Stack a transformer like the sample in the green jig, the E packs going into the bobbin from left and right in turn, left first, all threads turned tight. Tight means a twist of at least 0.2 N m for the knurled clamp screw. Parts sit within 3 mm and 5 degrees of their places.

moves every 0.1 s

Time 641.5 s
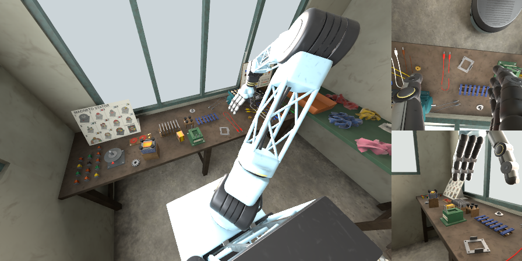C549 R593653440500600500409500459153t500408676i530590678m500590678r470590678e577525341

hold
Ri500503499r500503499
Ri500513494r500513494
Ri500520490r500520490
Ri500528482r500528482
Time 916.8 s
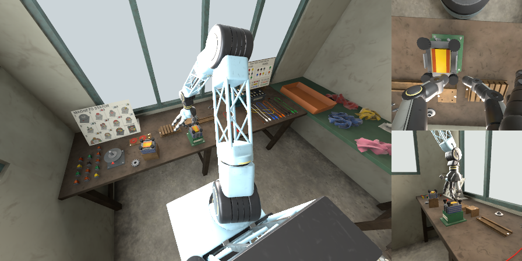C549 R492690429500600500407500463030t500469677i530625656m500522678r470625657e529534362

R510501489t500507498
R524500507t500507498
R519500522t500502499
R501500529
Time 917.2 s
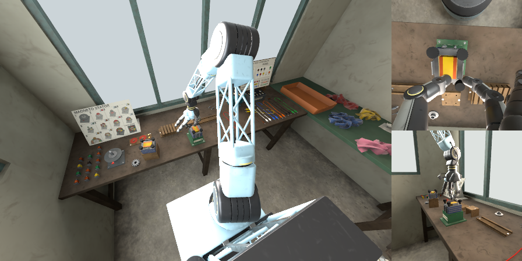C549 R498690429500600500407500464025t500476675i530625656m500524678r470625657e533534362

R494501529t500499501
R498501527m500493499
R490500511m500491498
R477499493m500491498
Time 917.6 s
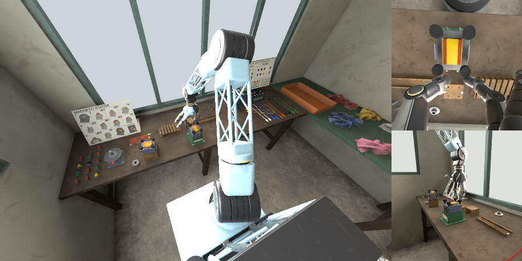C549 R495691438500600499407500464027t500475676i530625657m500525679r470625657e532539367

R482500478m500497499
R499500471m500501500
R505500470
R500500472t500505498
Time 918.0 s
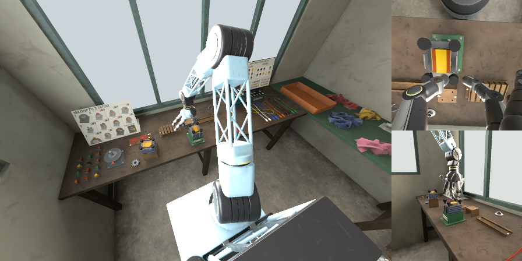C549 R492691429500600500407501463029t500470677i530625657m500522678r470625657e529534362

R509500489t500506498
R523500507t500506498
R519501522t500502499
R501500529
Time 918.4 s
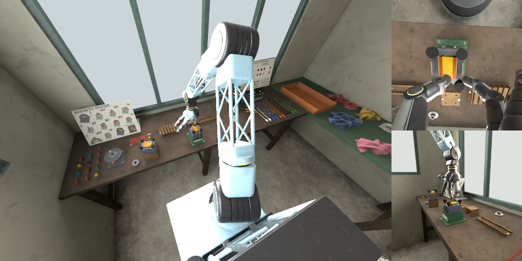C549 R497691429500600500407500464025t500475675i530625657m500524678r470625657e533534362

R495500529t500499500
R499500527m500493499
R490501511m500491498
R476500495m500491498
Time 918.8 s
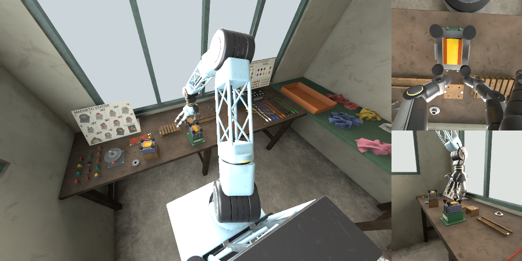C549 R495691438500600499407500464027t500475675i530625657m500525679r470625657e532539367

R476500491m500497499
Rm500501500
hold
hold
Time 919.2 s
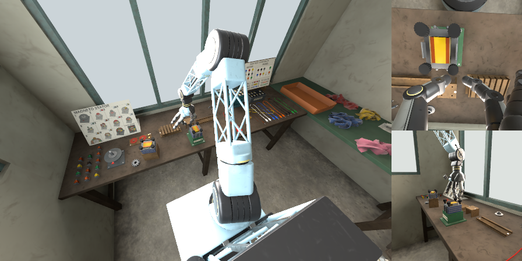C549 R489691436500600500407500464025t500475675i530625657m500522678r470625657e529538366

hold
hold
R505500487
R508499474
